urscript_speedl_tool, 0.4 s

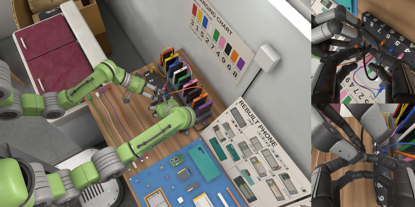R 1 1016 460, -32 77 56, 87 0 49, 7, tips 18 -12 131, 18 11 131, -18 6 130, -18 -6 130. L -7 983 492, 80 59 -13, -42 70 58, 24, tips 19 20 147, 18 -20 147, -18 -20 147, -18 20 147. Base. Camera 1172, -1 91 42, 100 2 0

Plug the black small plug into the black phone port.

speedl(in_tool([0.000, 0.000, 0.000, 0.00, 0.00, 0.00]), a=5) # right
rq_move(255) # right
set_thumb([0.000, 0.000, 0.000]) # right
set_index([0.000, 0.000, 0.000]) # right
set_middle([0.000, 0.000, 0.000]) # right
set_ring([0.000, 0.000, 0.000]) # right
speedl(in_tool([0.000, 0.000, 0.000, 0.00, 0.00, 0.00]), a=5) # left
rq_move(229) # left
set_thumb([0.000, -0.012, 0.002]) # left
set_index([0.000, 0.016, -0.001]) # left
set_middle([0.000, 0.013, -0.001]) # left
set_ring([0.000, -0.012, -0.001]) # left
set_base([0.000, 0.000, 0.000])
